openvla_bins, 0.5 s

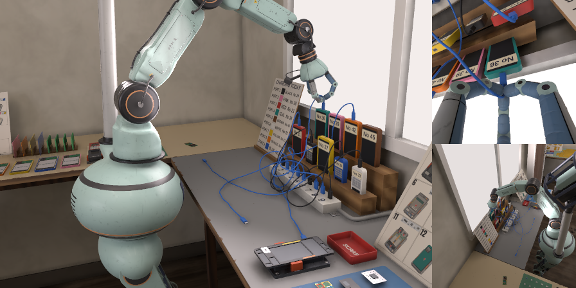R 374 -149 1361, 41 87 26, 51 -46 73, 1, tips 0 -9 131, 7 4 130, -8 4 130. Base. Camera 515, -4 -96 -29

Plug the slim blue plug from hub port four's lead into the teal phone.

128 128 128 128 127 128 33 128 126 129 132 130 129 125 130 129 128 128 128
